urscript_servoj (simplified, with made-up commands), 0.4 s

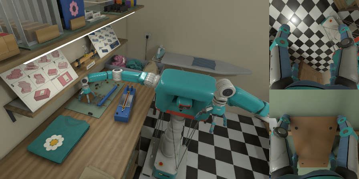R joints -28 78 36 54 -102 90 -95, 136 -833 842, -1 -2 -100, -71 -70 2, 125, tips 0 -71 124, 68 0 124, 0 67 124, -72 0 123. L joints 106 47 -53 94 -66 115 -11, 399 131 1164, 1 0 -100, 0 -100 0, 126, tips 0 73 123, 73 0 123, 0 -73 123, -73 0 123. Torso joints 384. Base. Camera 1087 -90 1773, -78 -24 -58, -32 95 4
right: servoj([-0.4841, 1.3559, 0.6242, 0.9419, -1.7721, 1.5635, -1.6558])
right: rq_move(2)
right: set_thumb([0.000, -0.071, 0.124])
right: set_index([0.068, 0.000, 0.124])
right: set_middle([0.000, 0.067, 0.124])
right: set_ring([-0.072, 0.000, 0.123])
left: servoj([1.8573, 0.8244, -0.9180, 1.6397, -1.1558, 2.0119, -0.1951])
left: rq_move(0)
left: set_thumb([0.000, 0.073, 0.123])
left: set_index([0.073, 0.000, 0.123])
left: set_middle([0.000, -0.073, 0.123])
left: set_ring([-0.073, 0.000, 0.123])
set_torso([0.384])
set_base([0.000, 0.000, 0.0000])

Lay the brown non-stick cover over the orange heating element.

right: servoj([-0.7125, 1.2996, 0.7743, 1.2698, -1.9000, 1.4405, -1.4401])
right: rq_move(32)
right: set_thumb([0.000, -0.032, 0.127])
right: set_index([0.012, -0.001, 0.122])
right: set_middle([-0.002, 0.008, 0.119])
right: set_ring([-0.013, -0.001, 0.122])
set_base([0.000, 0.000, 0.0001])
